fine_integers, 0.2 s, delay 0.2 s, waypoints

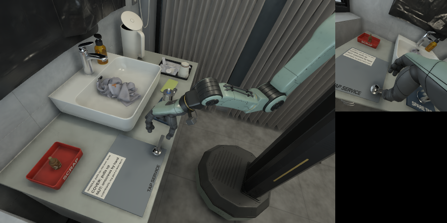R 495 441 135, -1 18 -98, 100 7 0, 59, tips 20 17 149, 31 95 151, 9 95 150, -13 48 79. Base. Camera 319 791 684, 27 -62 -74, -86 -50 10
49510,44072,13512,-20447,-21976,-1895,5863,2015,1711,14916,3056,9462,15056,859,9506,15019,-1344,4816,7920,0,0,0

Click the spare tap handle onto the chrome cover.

48721,46206,9673,-20161,-23261,-969,5957,2002,1723,14916,3050,9443,15054,862,9495,15020,-1346,4814,7929,-1,0,0
